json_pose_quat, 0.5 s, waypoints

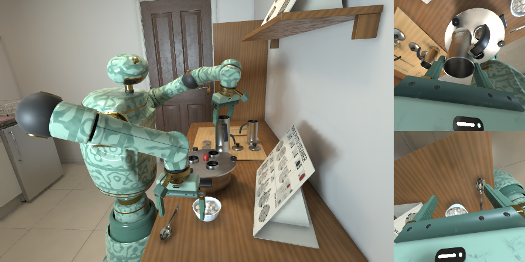R 364 -421 961, 0 0 -100, -99 10 0, 110. L 496 -32 1124, -16 20 -97, -78 -62 0, 66. Base. Camera 474 -916 1388, -10 94 -33, 99 8 -6
{"right": {"position": [0.364, -0.421, 0.961], "rotation": [0.002, -0.669, 0.743, 0.001], "gripper": 0.110}, "left": {"position": [0.496, -0.032, 1.124], "rotation": [0.057, -0.893, 0.432, 0.116], "gripper": 0.066}, "base": [0.000, 0.000, 0.000]}

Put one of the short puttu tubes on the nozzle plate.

{"right": {"rotation": [0.000, -0.674, 0.739, 0.000]}, "left": {"position": [0.451, -0.091, 1.107], "rotation": [0.030, -0.956, 0.264, 0.128], "gripper": 0.056}}
